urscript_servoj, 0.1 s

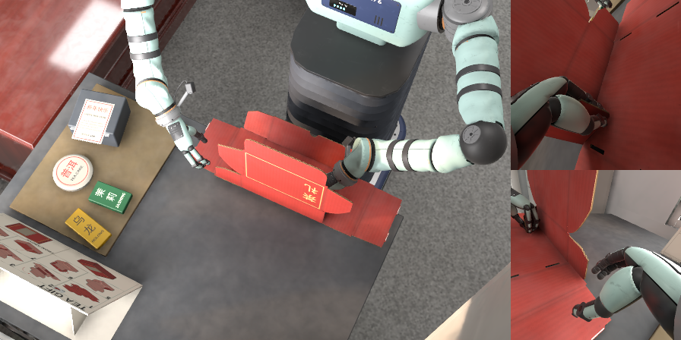R joints 84 72 -114 94 7 28 98, 483 -217 853, -23 52 -82, 85 52 9, 53, tips 13 6 105, 18 72 105, 4 72 105. L joints 92 48 -118 114 14 -44 112, 465 76 816, 18 -4 -98, -73 67 -16, 0, tips 11 -34 104, 18 -43 106, 3 -44 105. Torso joints 243. Base. Camera 1112 246 2420, -37 -19 -91, -45 89 0
servoj([1.4652, 1.2495, -1.9945, 1.6404, 0.1287, 0.4806, 1.7157]) # right
rq_move(88) # right
set_thumb([0.013, 0.006, 0.105]) # right
set_index([0.018, 0.072, 0.105]) # right
set_middle([0.004, 0.072, 0.105]) # right
servoj([1.6024, 0.8411, -2.0567, 1.9876, 0.2434, -0.7765, 1.9624]) # left
rq_move(255) # left
set_thumb([0.011, -0.034, 0.104]) # left
set_index([0.018, -0.043, 0.106]) # left
set_middle([0.003, -0.044, 0.105]) # left
set_torso([0.243])
set_base([0.000, 0.000, 0.0000])

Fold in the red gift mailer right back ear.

servoj([1.3912, 1.1830, -1.9049, 1.6348, 0.3031, 0.3332, 1.8100]) # right
rq_move(89) # right
set_thumb([0.013, 0.007, 0.105]) # right
set_index([0.018, 0.071, 0.105]) # right
servoj([1.5854, 0.8335, -2.0540, 1.9679, 0.2259, -0.7604, 1.9634]) # left
set_thumb([0.020, -0.073, 0.078]) # left
set_index([0.015, -0.015, 0.088]) # left
set_middle([0.004, -0.029, 0.096]) # left
